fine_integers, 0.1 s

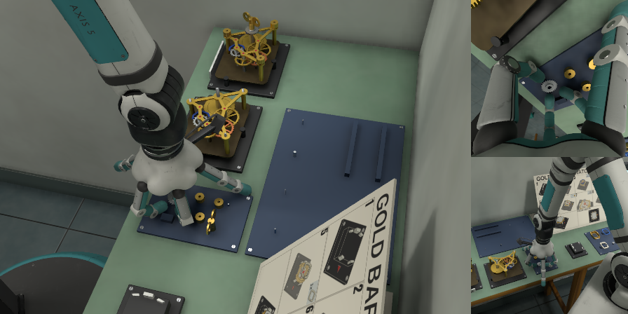R 428 -106 0, -2 6 -100, -51 -86 -4, 35, tips 0 -26 132, 110 -36 132, 15 20 132, -15 21 132, -110 -36 132. Base. Camera 421 -609 711, 14 61 -78, 95 -30 -6
42800,-10554,31,-29794,8201,532,3477,0,-2571,13227,11001,-3621,13168,1465,2039,13199,-1479,2058,13218,-10973,-3588,13200,0,0,0

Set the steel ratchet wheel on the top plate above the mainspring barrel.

42770,-10561,-9,-29789,8217,570,3122,0,-2294,13269,11269,-3658,12911,1279,1831,13310,-1306,1833,13262,-11283,-3690,12890,-21,-1,0
